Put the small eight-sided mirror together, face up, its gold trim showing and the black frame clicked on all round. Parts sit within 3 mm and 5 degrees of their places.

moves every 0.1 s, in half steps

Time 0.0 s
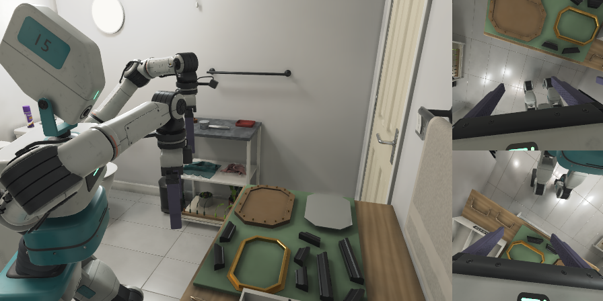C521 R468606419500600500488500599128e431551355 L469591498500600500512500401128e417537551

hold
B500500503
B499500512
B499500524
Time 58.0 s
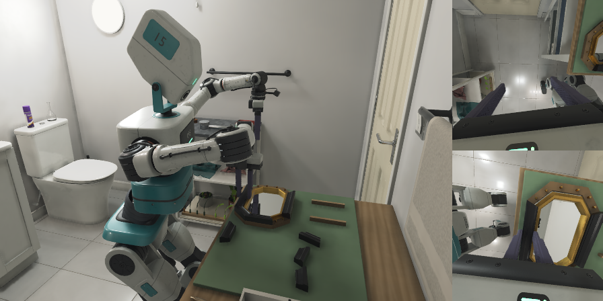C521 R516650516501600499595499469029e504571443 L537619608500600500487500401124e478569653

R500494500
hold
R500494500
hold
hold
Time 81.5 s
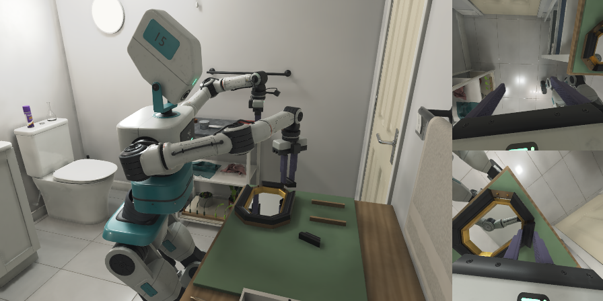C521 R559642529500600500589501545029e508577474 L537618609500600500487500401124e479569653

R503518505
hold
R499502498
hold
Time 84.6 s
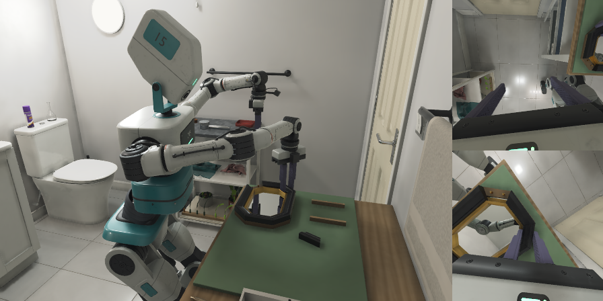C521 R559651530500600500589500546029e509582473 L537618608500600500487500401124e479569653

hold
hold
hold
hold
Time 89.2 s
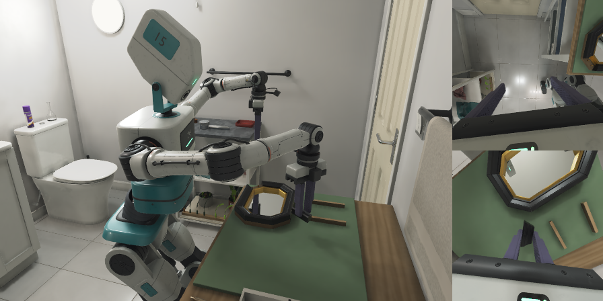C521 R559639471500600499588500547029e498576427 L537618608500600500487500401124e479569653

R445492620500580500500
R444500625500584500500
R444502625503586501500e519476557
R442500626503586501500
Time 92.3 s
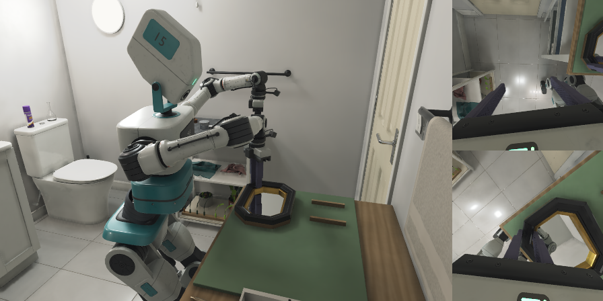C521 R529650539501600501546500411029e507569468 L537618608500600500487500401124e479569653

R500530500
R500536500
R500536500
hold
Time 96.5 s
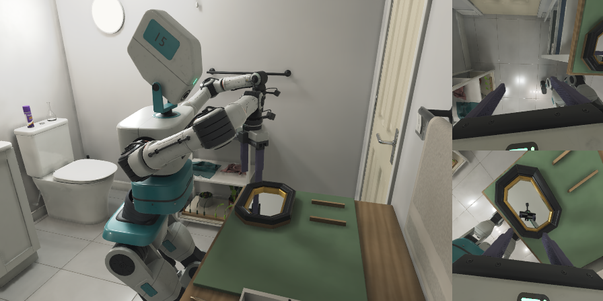C521 R521621500500600500546500411080e492556431 L537618608500600500487500401124e479569653

done
